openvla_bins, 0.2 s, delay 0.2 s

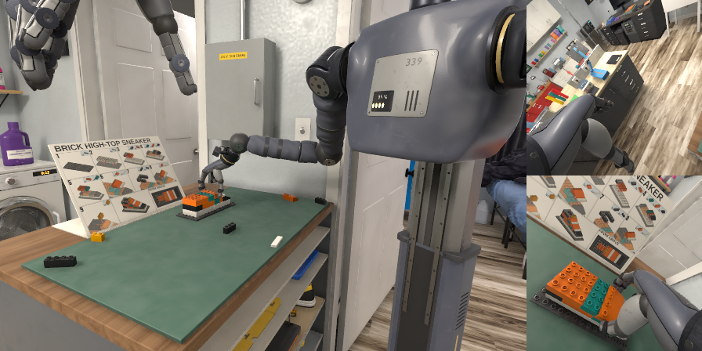R -194 62 1117, -8 98 19, -86 -16 48, 60, tips 15 9 125, 24 83 125, 6 83 125, -10 42 57, -21 41 51. L -124 -85 263, -2 98 21, 84 -10 54, 96, tips 15 12 123, 21 -106 124, 4 -106 125, -13 -107 122, -28 -104 102. Base. Camera 371, 2 -98 -21

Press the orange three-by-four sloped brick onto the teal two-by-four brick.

128 129 128 129 129 124 119 129 129 128 128 128 128 128 128 128 128 128 128 128 128 128 128 128 128 128 128 128 255 128 128 128 128 128 128 128 128 128 128 128 128 128 128 128 128 128 128
